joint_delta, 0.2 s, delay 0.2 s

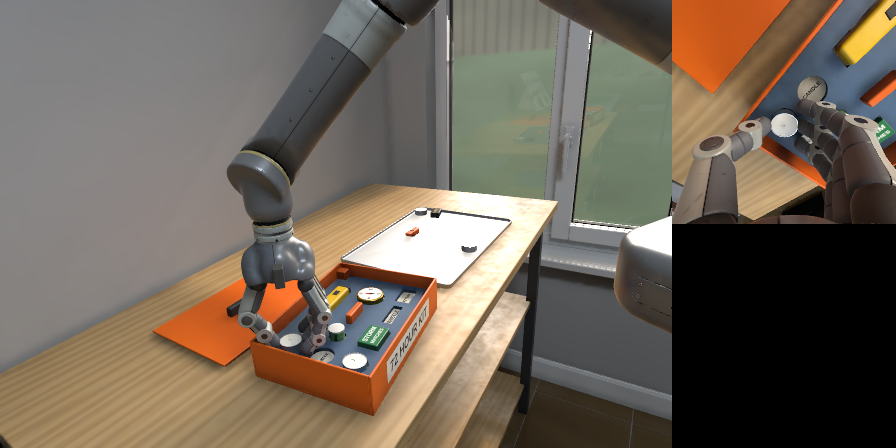R joints -47 50 -1 87 -12 51 140, 481 454 68, 0 0 -100, -29 -96 0, 35, tips 0 -29 176, 30 25 178, 0 29 178, -30 27 178. Torso joints 860. Base. Camera -116 608 484, 86 -37 -35, -42 -90 -9

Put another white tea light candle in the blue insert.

R500500500500500501500509t500495500i500506500m500504500r500504500 B500500500
